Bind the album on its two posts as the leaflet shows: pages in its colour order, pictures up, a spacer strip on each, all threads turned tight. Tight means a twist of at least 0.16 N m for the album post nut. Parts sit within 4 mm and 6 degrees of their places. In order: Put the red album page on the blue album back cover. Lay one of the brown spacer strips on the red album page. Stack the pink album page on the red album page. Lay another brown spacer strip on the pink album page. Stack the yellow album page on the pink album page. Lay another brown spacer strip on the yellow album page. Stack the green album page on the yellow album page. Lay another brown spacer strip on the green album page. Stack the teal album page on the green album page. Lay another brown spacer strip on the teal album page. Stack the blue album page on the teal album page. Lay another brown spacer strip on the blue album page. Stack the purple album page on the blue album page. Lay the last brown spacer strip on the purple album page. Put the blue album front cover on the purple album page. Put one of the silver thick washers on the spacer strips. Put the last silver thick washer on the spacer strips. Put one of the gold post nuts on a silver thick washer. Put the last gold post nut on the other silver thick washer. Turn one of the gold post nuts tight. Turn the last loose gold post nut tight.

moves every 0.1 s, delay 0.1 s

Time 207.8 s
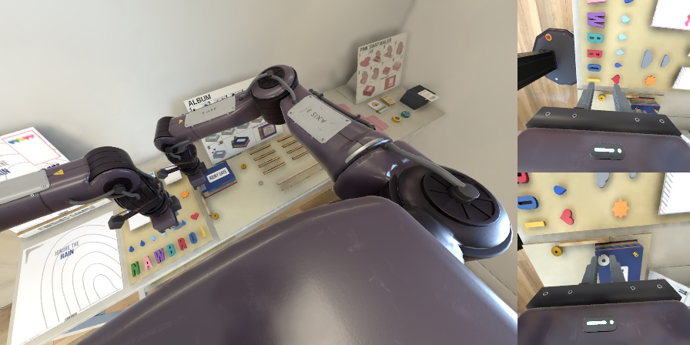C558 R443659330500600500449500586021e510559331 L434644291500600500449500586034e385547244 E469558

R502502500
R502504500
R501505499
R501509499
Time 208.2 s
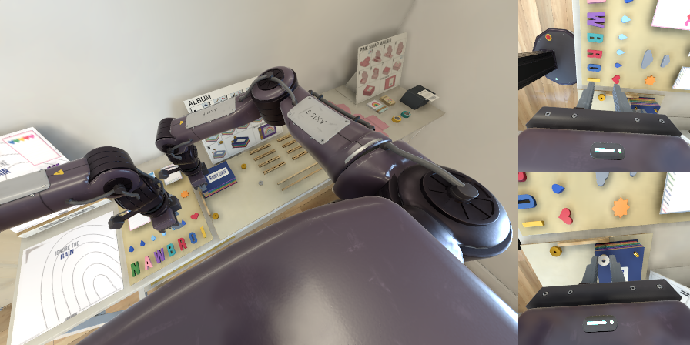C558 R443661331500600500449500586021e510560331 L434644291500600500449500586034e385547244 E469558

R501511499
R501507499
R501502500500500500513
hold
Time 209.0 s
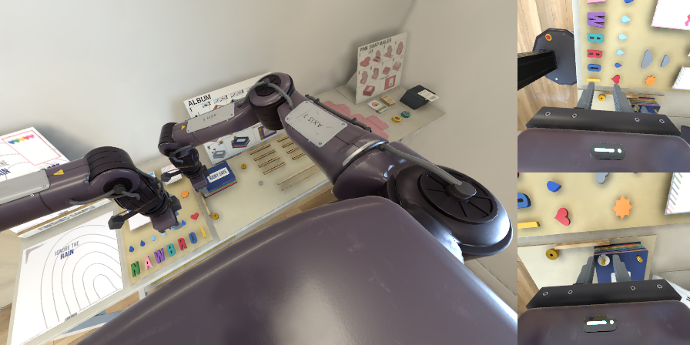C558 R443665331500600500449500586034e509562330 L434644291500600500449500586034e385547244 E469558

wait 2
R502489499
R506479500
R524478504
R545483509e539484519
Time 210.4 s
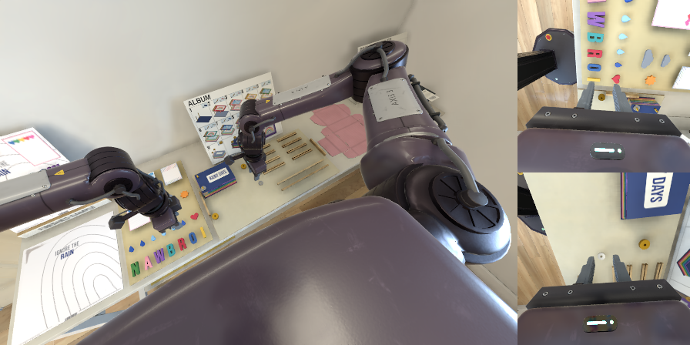C558 R499657343499600500449500586034e564551339 L434644291500600500449500586034e385547244 E469558

R514500502
hold
hold
hold
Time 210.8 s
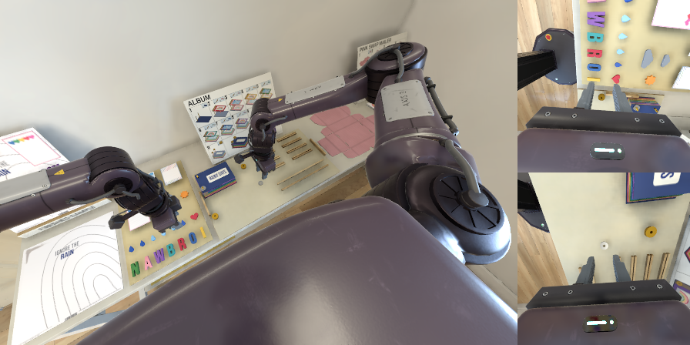C558 R502657344500600500449500586034e567551338 L434644291500600500449500586034e385547244 E469558

hold
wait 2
R499499499
hold
hold
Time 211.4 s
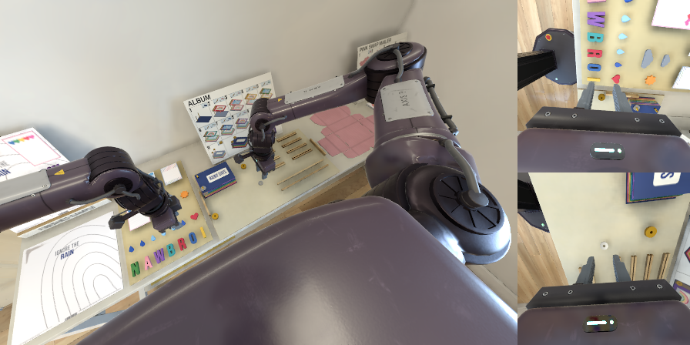C558 R502657344500600500449500586034e567551338 L434644291500600500449500586034e385547244 E469558

hold
R500510498
R499522498
R498534499
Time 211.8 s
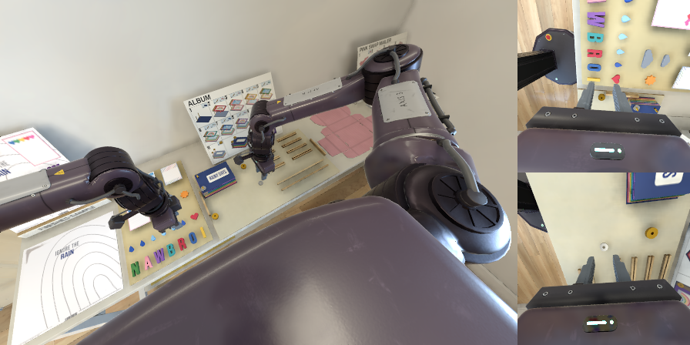C558 R502660344500600500449500586034e566552338 L434644291500600500449500586034e385547244 E469558

R498540500e483519503
R499533499e486516502
R500520498e490511501
R500509498e493504501
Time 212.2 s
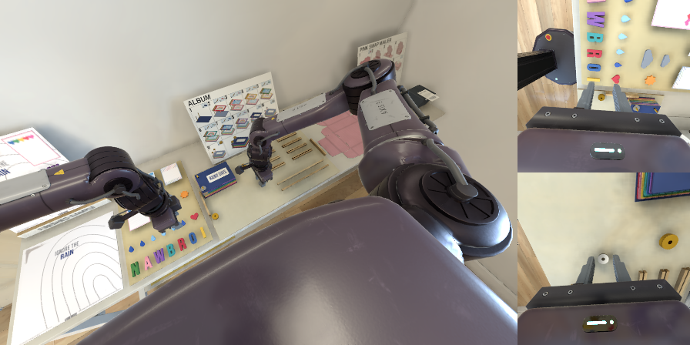C558 R502675344500600500449500586034e560560339 L434644291500600500449500586034e385547243 E469558

R501503499e497502500
hold
R500500499500500500466
hold
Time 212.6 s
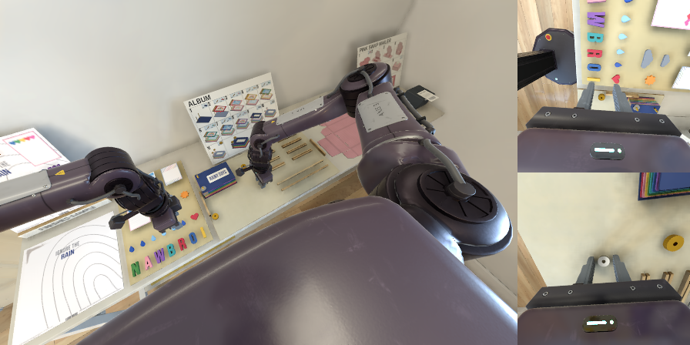C558 R501677344500600500449500586034e560561339 L434644291500600500449500586034e385548244 E469558

hold
hold
hold
hold
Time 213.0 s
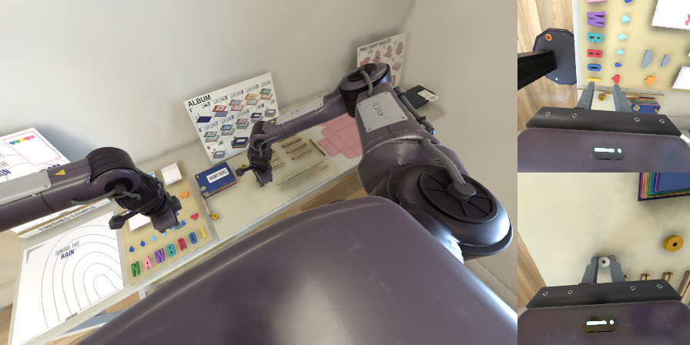C558 R501677344500600500449500586021e560561339 L434644291500600500449500586034e385548244 E469558

R501498499
R501491499
R500480499
R499463499
R495452499
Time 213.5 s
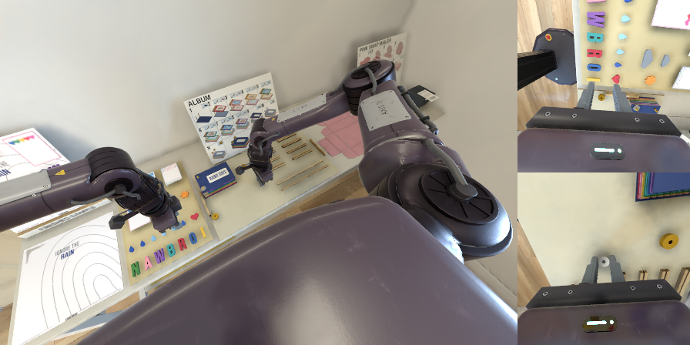C558 R502671343500600500449500586021e563557339 L434644291500600500449500586034e385547244 E469558

R476460498e484483504 Le501501501
R455476498e459490508
R442489499
R437497499
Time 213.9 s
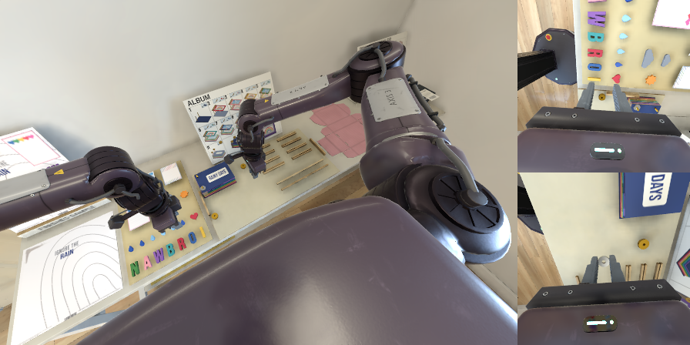C558 R488656344500600500449500586021e549552341 L434644291500600500449500586034e384547244 E469558

R437500498
R438500497
R439500498e437506486
R440500498
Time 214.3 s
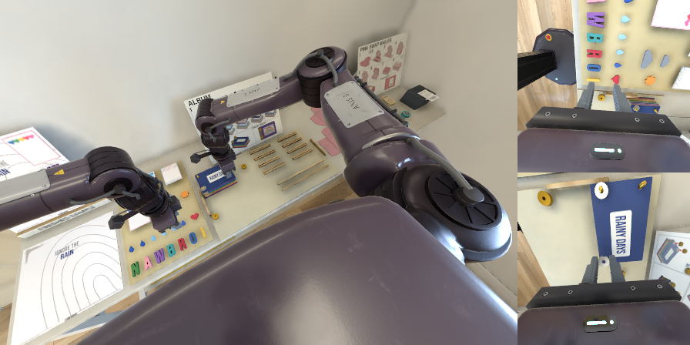C558 R460656343501600499449501586021e523555337 L434644291500600500449500586034e385547244 E469558

R443499499
R450500498
R464500499
R479499499
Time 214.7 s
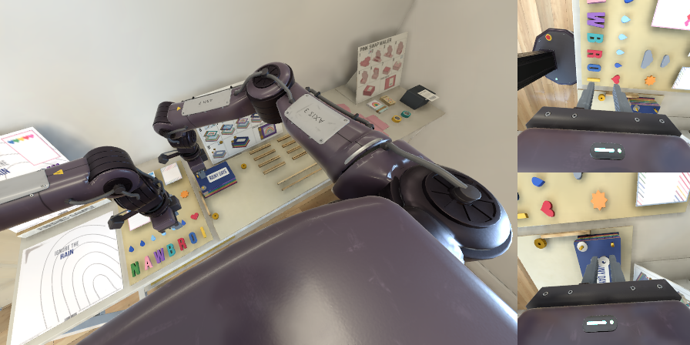C558 R439656342501600499449501586021e506557328 L434644291500600500449500586034e386547244 E469558

R490499500
R496499500
hold
R501500499
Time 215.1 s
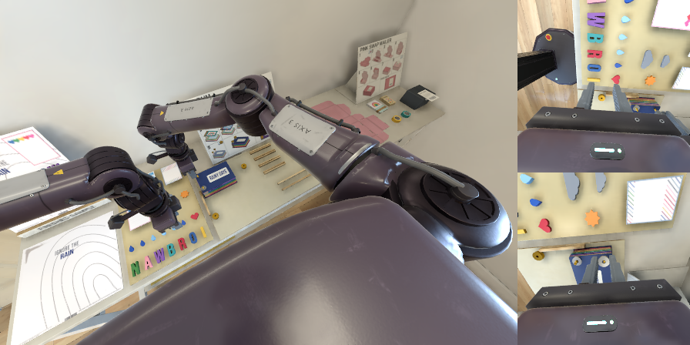C558 R431656342500600500449500586021e498559322 L434644291500600500449500586034e385547244 E469558

hold
hold
hold
hold
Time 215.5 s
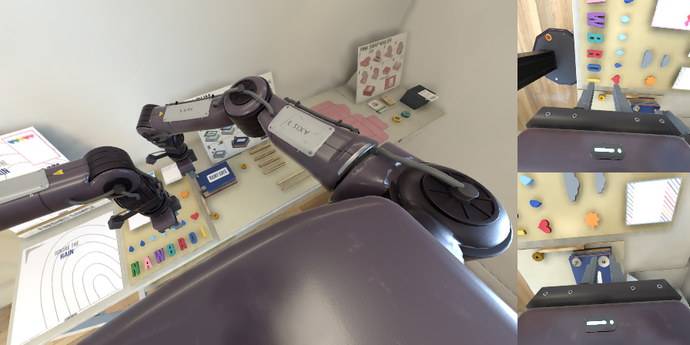C558 R431657342500600500449500586021e498559322 L434644291500600500449500586034e385547244 E469558

hold
R503498500
hold
R503499499
hold
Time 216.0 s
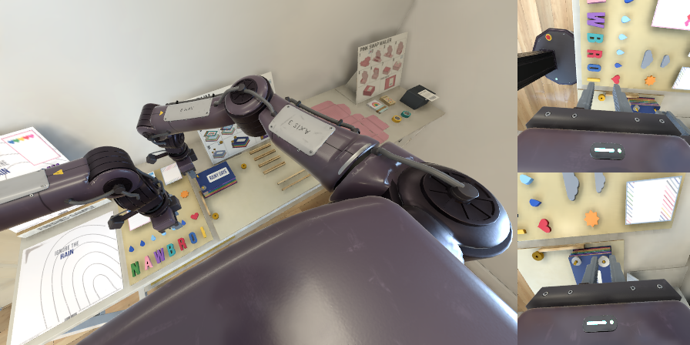C558 R432656343500600500449500586021e498559322 L434644291500600500449500586034e385547244 E469558

hold
R502499499
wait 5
R504501500
R507502502
R508504502
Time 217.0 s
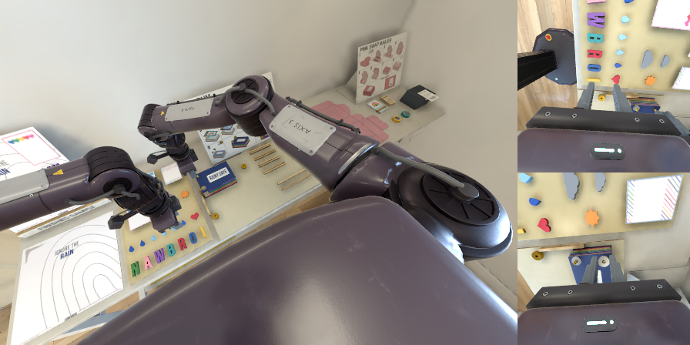C558 R433657343500600500449500586021e499559323 L434644291500600500449500586034e386547244 E469558

R507505501
R505504501
R503503501
hold
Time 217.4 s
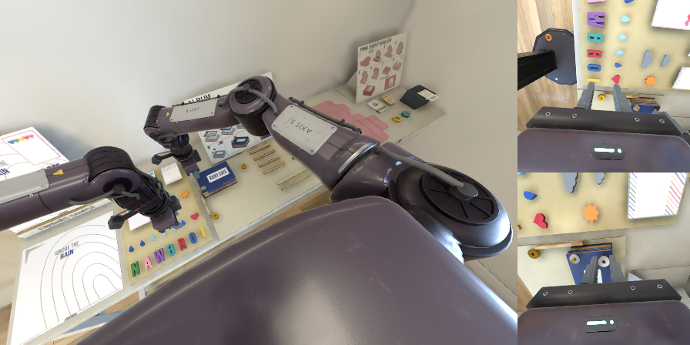C558 R434659344500600500449500586021e500560324 L434644291500600500449500586034e385547244 E469558

hold
hold
R502500499
R502501499
R502503499
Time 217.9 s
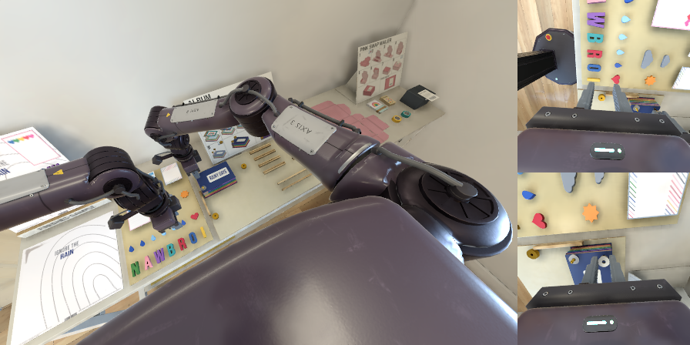C558 R434660344500600500449500586021e500561324 L434644291500600500449500586034e385547244 E469558

R502505499
R502509499
R502511499
R502507499
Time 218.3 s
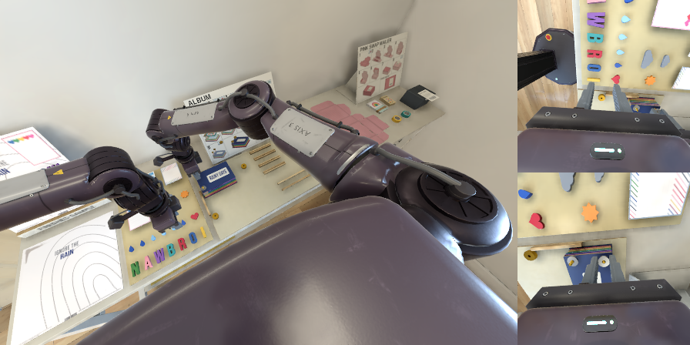C558 R434663344500600500449500586021e499563322 L434644291500600500449500586034e385547244 E469558

R501501499501500500513
hold
hold
hold
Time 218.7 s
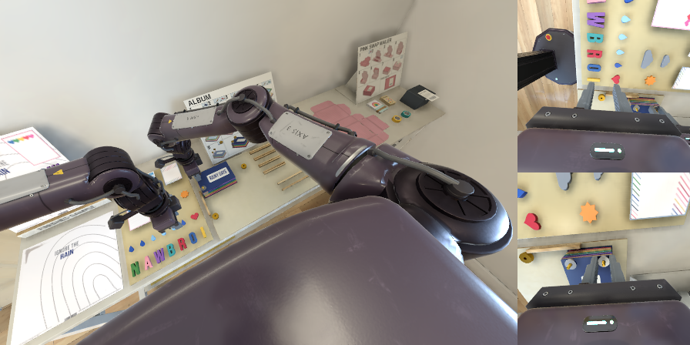C558 R434664344500600501449500586032e499564322 L434644291500600500449500586034e385547244 E469558

hold
hold
R502491499
R505483500
R519479506
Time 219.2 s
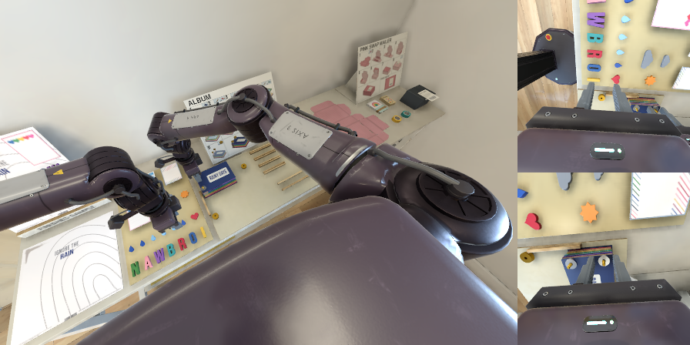C558 R434663344500600501449500586034e499563322 L434644291500600500449500586034e385547244 E469558

R535480513e533483524
R548488520e541485526
R555497523e546491522
R558500523e547494519
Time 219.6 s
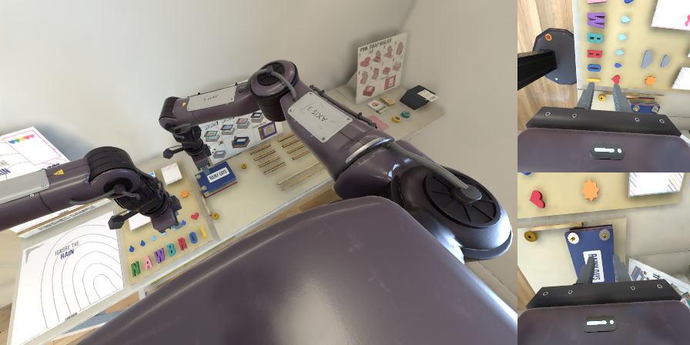C558 R447656350500600501449499586034e513556333 L434644291500600500449500586034e386547244 E469558

R556500522e546496514
R554500522e542497511
R549500520e536496506
R537500514e525496504
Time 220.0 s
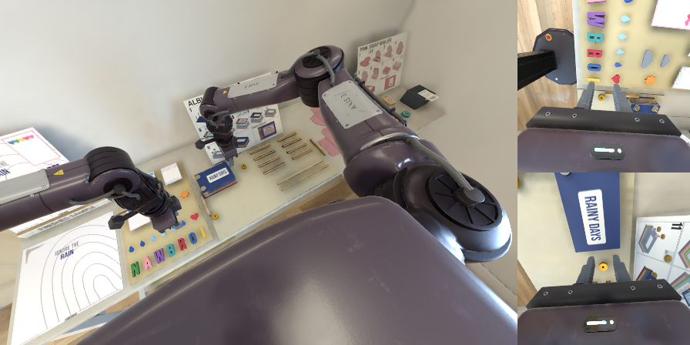C558 R471656360500600501449499586034e534553340 L434644291500600500449500586034e385547244 E469558

R523500508
R511500503
hold
hold
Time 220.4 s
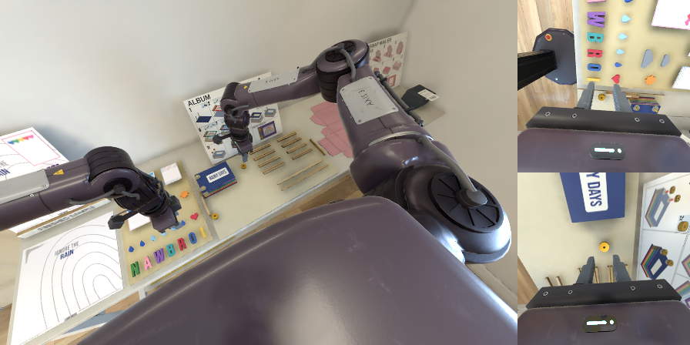C558 R482657365500600500449500586034e543552341 L434644291500600500449500586034e385547244 E469558

hold
hold
hold
R499499499
hold
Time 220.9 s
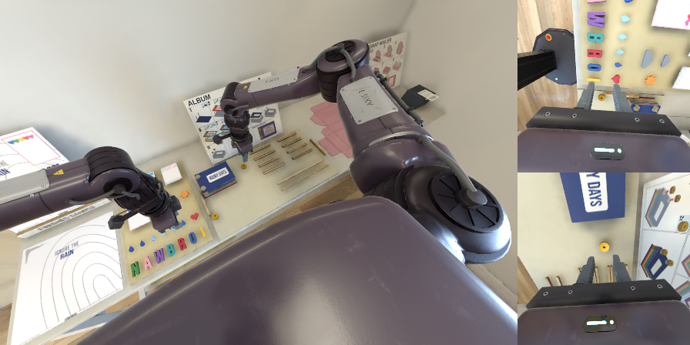C558 R482656365500600501449500586034e543552341 L434644291500600500449500586034e385547244 E469558

hold
R500499499
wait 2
R501509499
R500521499
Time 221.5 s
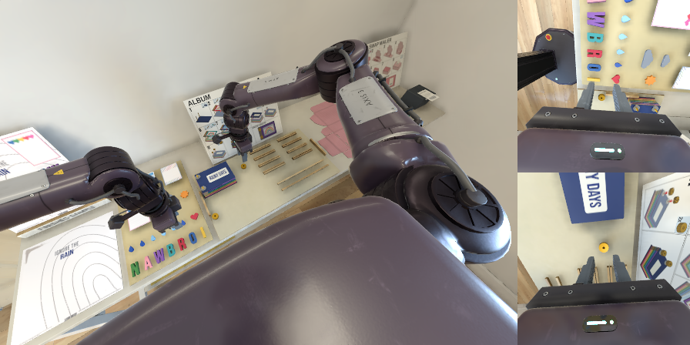C558 R481657365500600501449500586034e542553341 L434644291500600500449500586034e385547244 E469558

R500534499
R500540500
R500533499
R500520498500500501500
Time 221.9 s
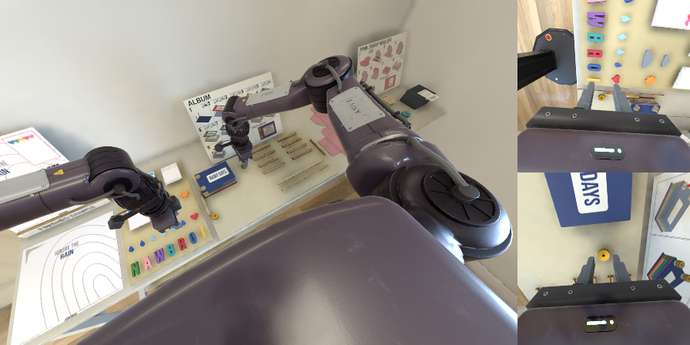C558 R482672365501600500449500586034e538562339 L434644291500600500449500586034e385547244 E469558

R501509498
R501503499
hold
R500499499500500500467
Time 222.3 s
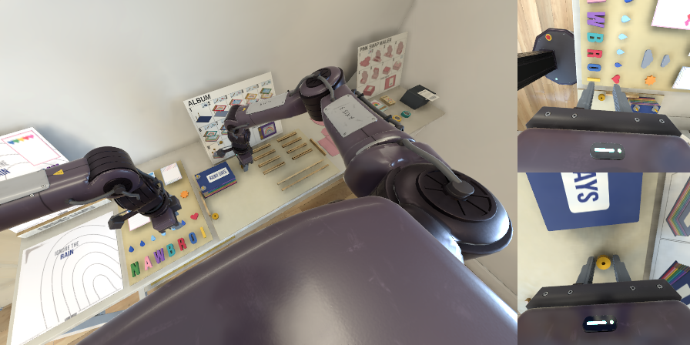C558 R481676365500600500449500586034e538563339 L434644291500600500449500586034e385547244 E469558

hold
hold
hold
hold
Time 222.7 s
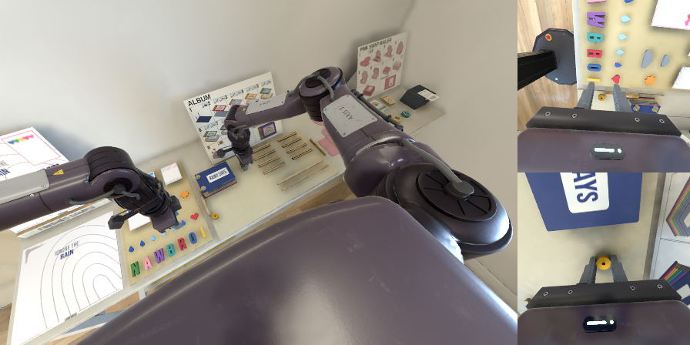C558 R481676365500600500449500586025e537564339 L434644291500600500449500586034e385547244 E469558

hold
R501498499
R501491499
R500480498
R500463498e505478503
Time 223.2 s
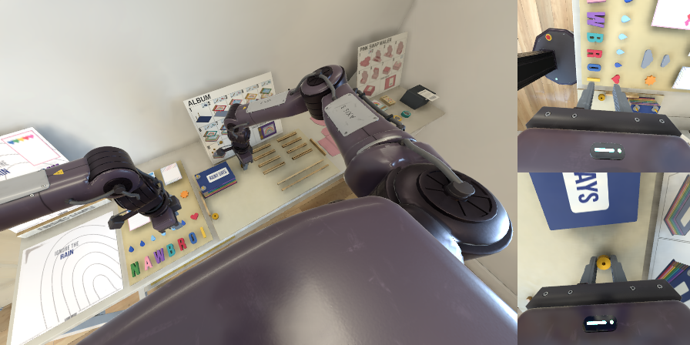C558 R481672365500600500449500586025e539561340 L434644291500600500449500586034e385547243 E469558

R497452497
R479460490
R460477481
R447490476
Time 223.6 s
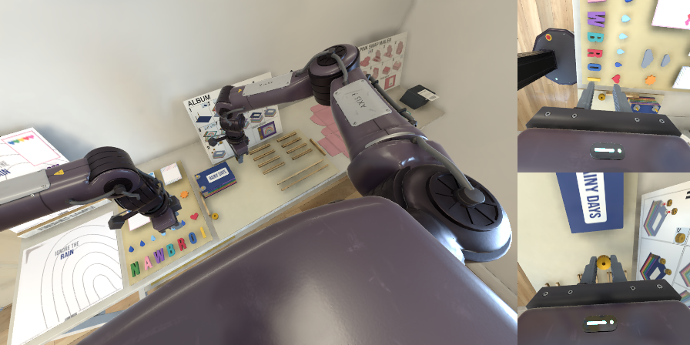C558 R472657361500600500449500586025e535553340 L434644291500600500449500586034e384547244 E469558

R443497474
R444500473
R446500474e445507479
R451500476
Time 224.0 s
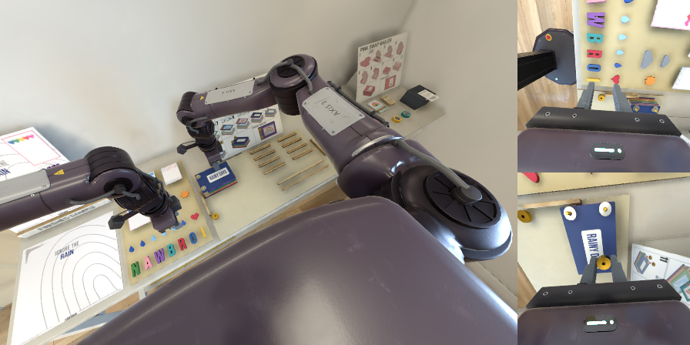C558 R448656350500600500449501586025e514556333 L434644291500600500449500586034e385547244 E469558

R457500479
R469500485
R482499491
R491499495
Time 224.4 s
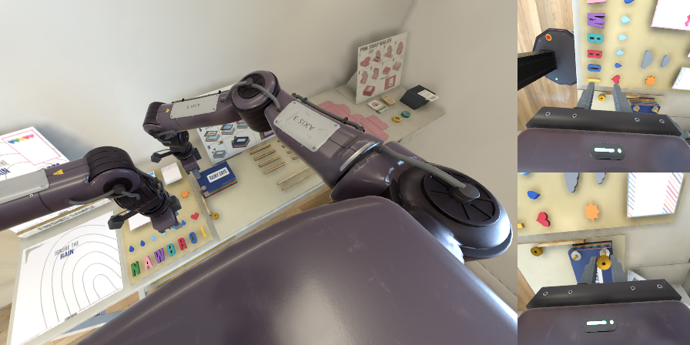C558 R433656343500600500449500586025e500559324 L434644291500600500449500586034e386547244 E469558

R497499497
R500499499
R500499498
hold
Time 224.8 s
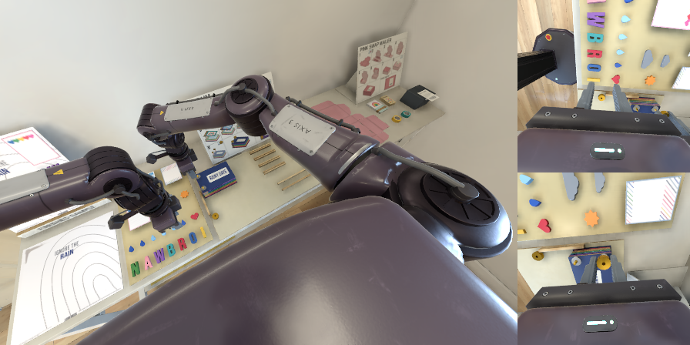C558 R431656342500600500449500586025e498559322 L434644291500600500449500586034e385547244 E469558

hold
hold
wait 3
R504499499
hold
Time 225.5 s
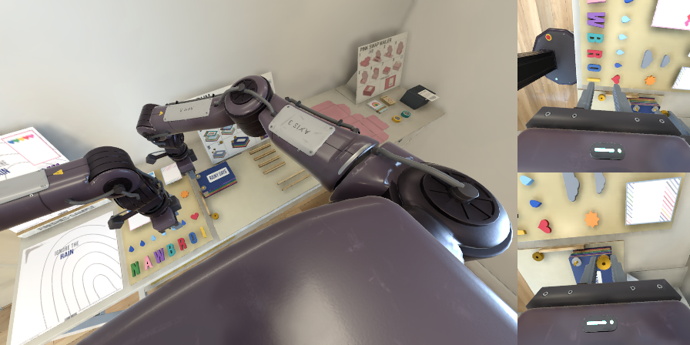C558 R431656342500600500449500586025e499559323 L434644291500600500449500586034e385547244 E469558

hold
hold
hold
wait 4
R504501501
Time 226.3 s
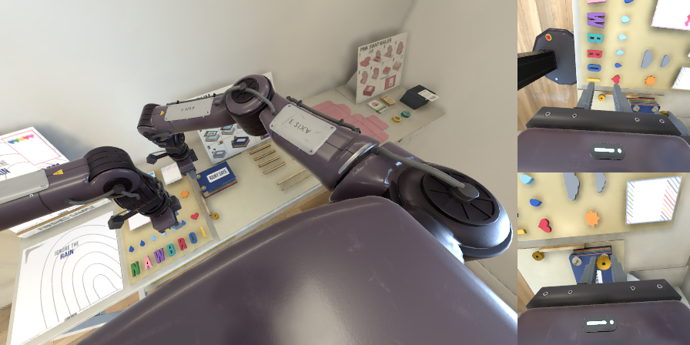C558 R432656342500600500449500586025e499559323 L434644291500600500449500586034e385547244 E469558

R507502503
R508503503
R507504502
R506504501
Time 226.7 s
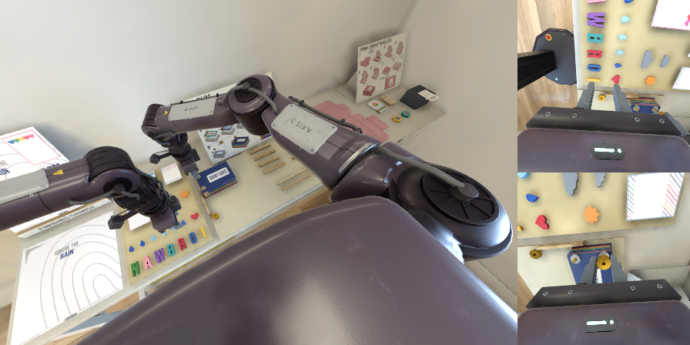C558 R434658344500600500449500586025e500560324 L434644291500600500449500586034e385547244 E469558

R504503500
hold
hold
hold
hold
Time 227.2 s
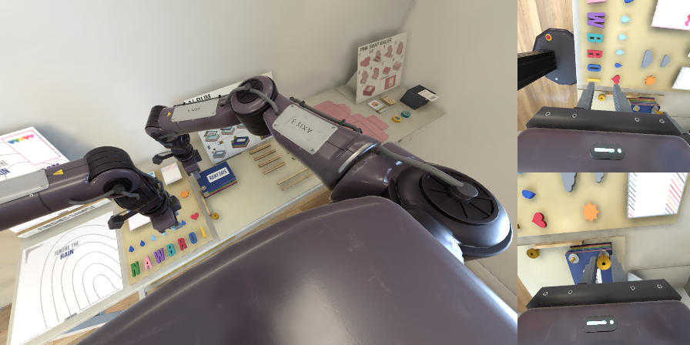C558 R435659344500600500449500586025e501560324 L434644291500600500449500586034e385547244 E469558

R501500500
R501501500
R502503499
R502504499
R502505499
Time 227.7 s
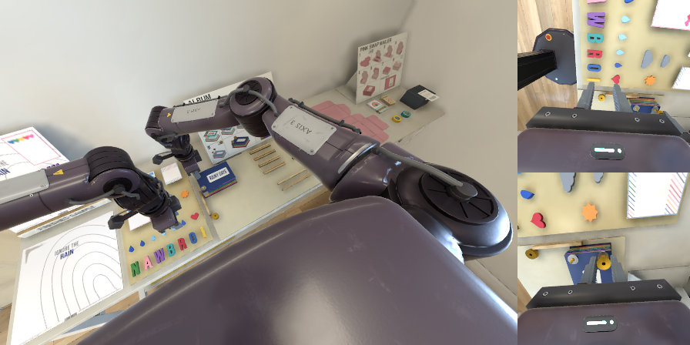C558 R434660344500600500449500586025e500561324 L434644291500600500449500586034e385547244 E469558

R502505499
hold
R502500499500500500510
hold
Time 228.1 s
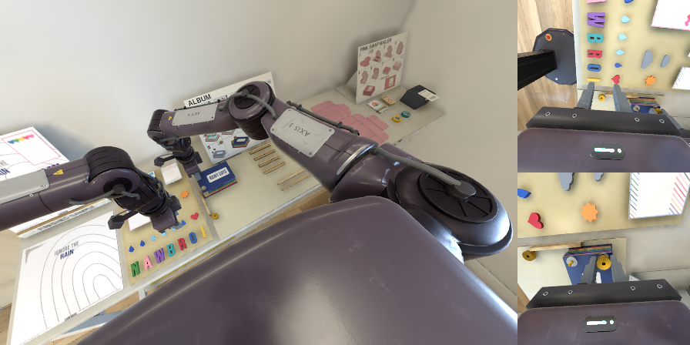C558 R434662344500600500449500586025e500562323 L434644291500600500449500586034e385547244 E469558

hold
hold
hold
hold
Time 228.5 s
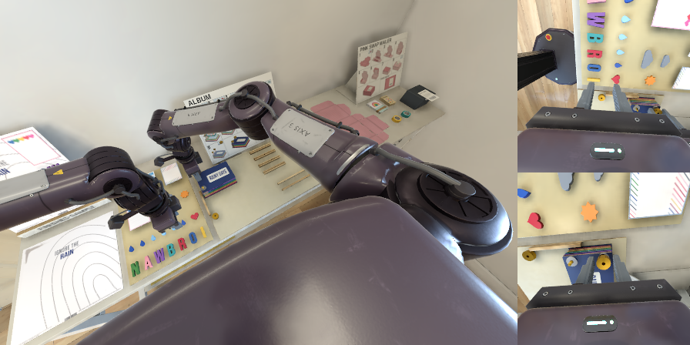C558 R434662344500600500449500586035e500562323 L434644291500600500449500586034e385547244 E469558

hold
hold
L503499500
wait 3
R503491500 L507503503500502500500
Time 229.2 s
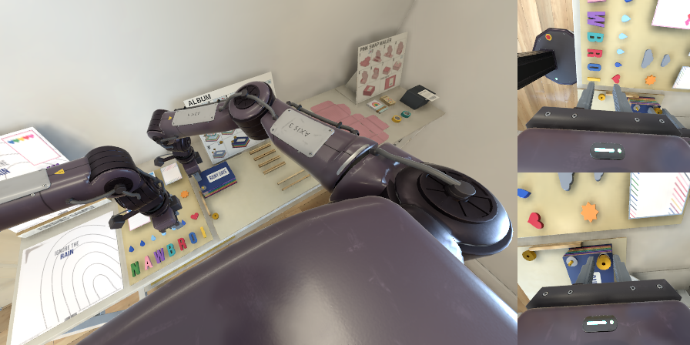C558 R434662344500600500449500586035e500562323 L434644291500600500449500586034e386547244 E469558

R506483501 L514507507500504500500
R520479506 L526513514500508500500
R535478511e534482523 L536517519500511500500
R548481518e542482526 L540519522500512501500
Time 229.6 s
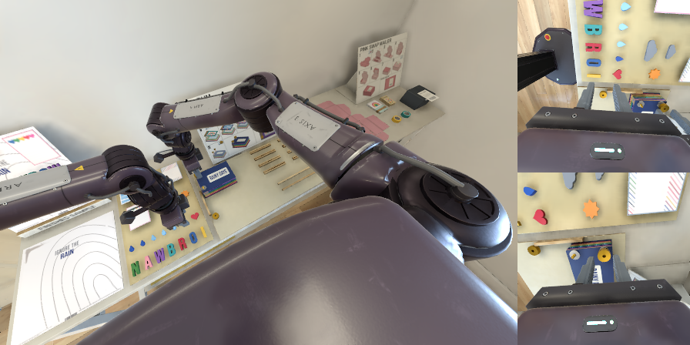C558 R438657346500600500449500586035e505558328 L441647295501600500455501589034e390549251 E469558

R553484519e546485523 L538519521501512501500
R554486519e547486518 L529515514501509500500
R553486518e547487513 L517508508500506500500
R550487516 L507503503
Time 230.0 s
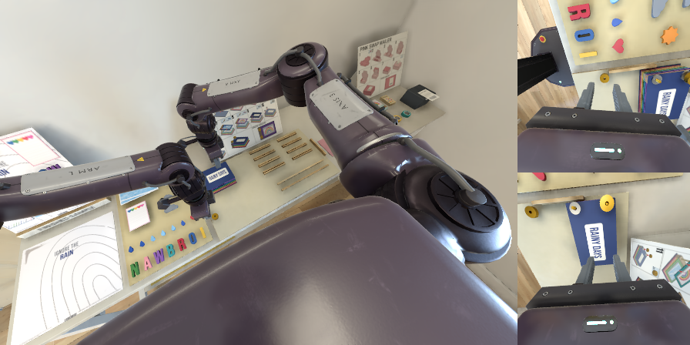C559 R459650353499600500449500586035e525551337 L455656303500600499471500596034e401555264 E469558

R545488515
R533491512 L500499499501500499500
R521495507
R509497502
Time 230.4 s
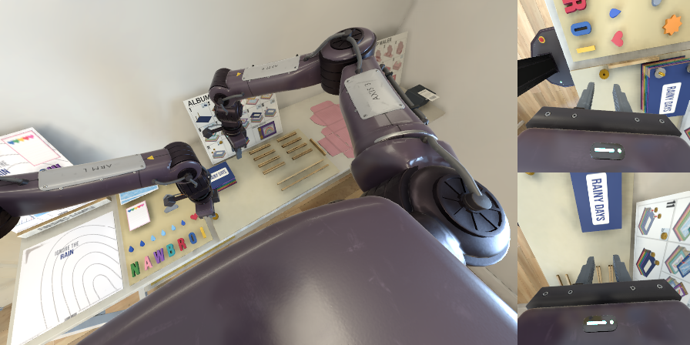C558 R479645361500600500449500586035e545547340 L457656304500600500473500596034e403555265 E469558

hold
R500499498
hold
hold
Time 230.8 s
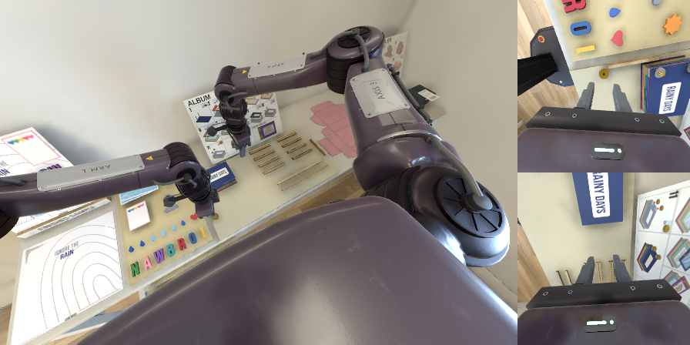C558 R481644362500600500449500586035e546546340 L457656304500600500473500596034e403555265 E469558

hold
R499499498 L499499498
R497499498 L498500498
hold
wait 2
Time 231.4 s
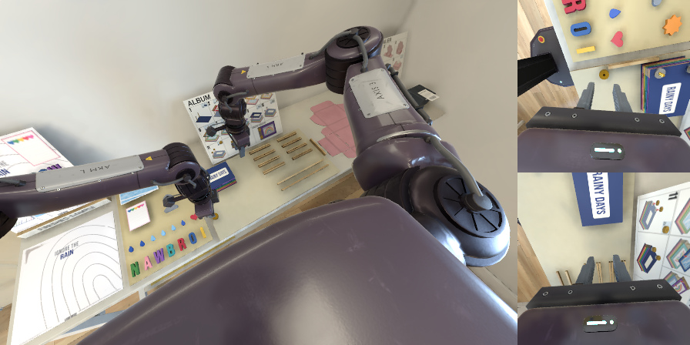C558 R480644362500600500449500586035e545546340 L457657304500600500473500596034e403555265 E469558

L500509499
L499521499
L499534498
L499540498
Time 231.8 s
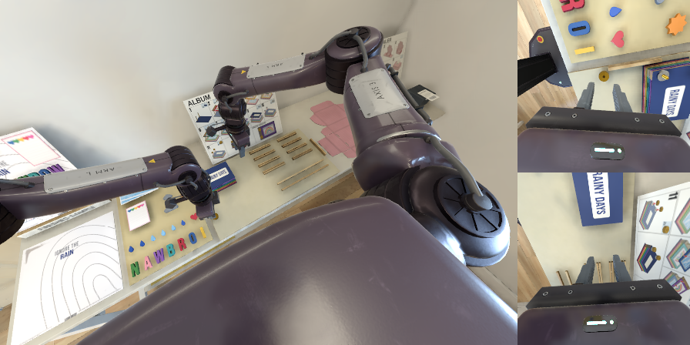C558 R480644362500600500449500586035e545546340 L456661304500600500473500596034e403558266 E469558

L499532499e508517503
L499519499
L500509499
L500504498
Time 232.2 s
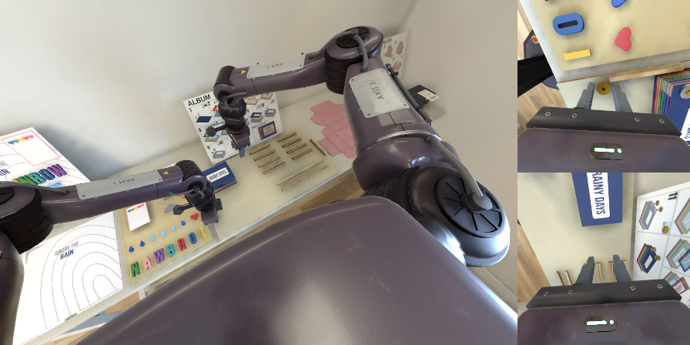C558 R480644362500600500449500586035e545546340 L456676304500600500473500596034e407566266 E469558

hold
L499499499500500500466
hold
L500499499
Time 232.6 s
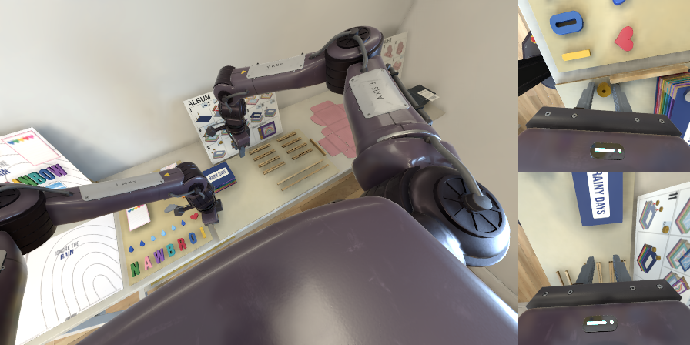C558 R480644362500600500449500586035e545546340 L456676304500600500473500596034e407566267 E469558

hold
hold
hold
R499499498 L500498498
R496502496499500503500 L500490498
